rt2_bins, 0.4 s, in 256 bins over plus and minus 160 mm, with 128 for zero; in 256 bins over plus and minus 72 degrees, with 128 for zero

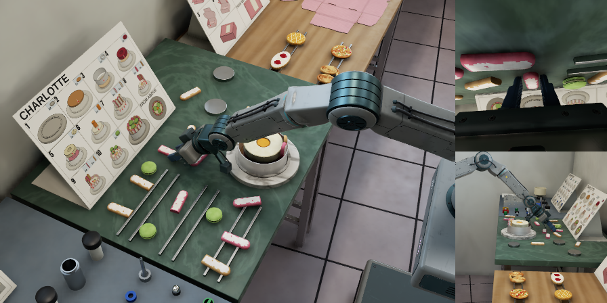R 828 78 16, 70 -9 -71, 13 99 0, 28. Base. Camera 319 898 1065, 27 -62 -74, -92 -39 -1

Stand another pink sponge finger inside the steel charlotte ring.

0 128 127 134 128 128 127 204 128 128 128
